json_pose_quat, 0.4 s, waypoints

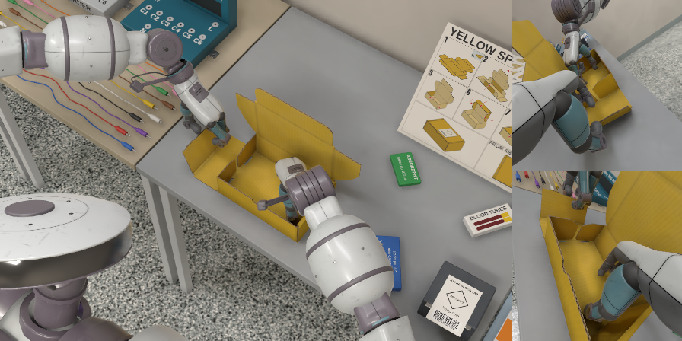R 684 -28 23, 1 0 -100, 72 69 0, 46, tips 22 14 153, 21 106 155, 9 54 92. L 689 214 63, -1 -8 -100, 0 100 -8, 20, tips 24 -31 130, 25 -89 135, 9 -54 93. Base. Camera -56 -478 1483, 44 32 -84, 59 -81 0
{"right": {"position": [0.684, -0.028, 0.023], "rotation": [0.004, 0.392, 0.920, -0.001], "gripper": 0.046, "thumb": [0.022, 0.014, 0.153], "index": [0.021, 0.106, 0.155], "middle": [0.009, 0.054, 0.092]}, "left": {"position": [0.689, 0.214, 0.063], "rotation": [0.003, -0.001, -0.999, 0.039], "gripper": 0.020, "thumb": [0.024, -0.031, 0.130], "index": [0.025, -0.089, 0.135], "middle": [0.009, -0.054, 0.093]}, "base": [0.000, 0.000, 0.000]}

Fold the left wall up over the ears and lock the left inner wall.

{"right": {"position": [0.683, -0.029, 0.003], "rotation": [0.003, 0.392, 0.920, -0.002], "gripper": 0.020, "thumb": [0.022, 0.031, 0.151], "index": [0.023, 0.088, 0.153], "middle": [0.009, 0.054, 0.086]}, "left": {"position": [0.680, 0.225, 0.090], "rotation": [0.022, 0.091, -0.995, 0.041], "thumb": [0.024, -0.029, 0.132], "index": [0.025, -0.088, 0.135], "middle": [0.009, -0.054, 0.094]}}
